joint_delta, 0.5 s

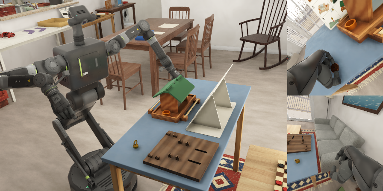R joints 36 96 -26 129 69 -54 75, 427 -346 250, 22 34 -91, 92 -38 8, 11, tips 18 29 107, 18 65 108, 7 44 74, -10 40 66, -21 39 60. L joints 26 105 -76 100 38 0 63, 291 592 -2, 0 0 -100, -99 -15 0, 14, tips 17 -26 107, 17 -66 108, 6 -43 70, -10 -40 62, -21 -40 56. Torso joints 271. Base. Camera 1417 -860 860, -64 62 -44, 72 69 -8

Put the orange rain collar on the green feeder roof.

R500500500500500500500501t500500500i500500501m500500500r500500500l500500500 L425610620632543454528486t500496498i501508498m500500495r500499495l500500497 B500500500
